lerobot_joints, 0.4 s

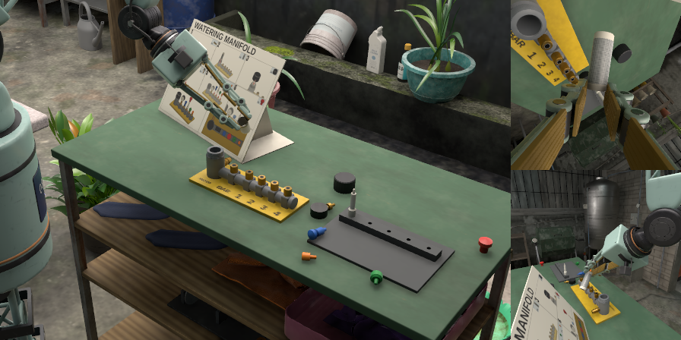R joints -35 50 141 69 -55 -121, 625 103 188, 59 -52 -62, 79 21 57, 25. Torso joints 255. Base. Camera 217 -1399 976, 25 82 -52, 96 -29 1
{"j1.pos": -35.3, "j2.pos": 50.0, "j3.pos": 140.5, "j4.pos": 69.4, "j5.pos": -55.0, "j6.pos": -120.7, "grip.pos": 14, "t1.pos": 255.4, "forward.pos": 0.0, "left.pos": 0.0, "turn_left.pos": 0.0}

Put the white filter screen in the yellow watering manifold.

{"j1.pos": -42.3, "j2.pos": 54.4, "j3.pos": 139.8, "j4.pos": 78.4, "j5.pos": -62.6, "j6.pos": -134.4, "grip.pos": 0, "t1.pos": 255.3, "forward.pos": 0.1, "left.pos": 0.0, "turn_left.pos": 0.0}
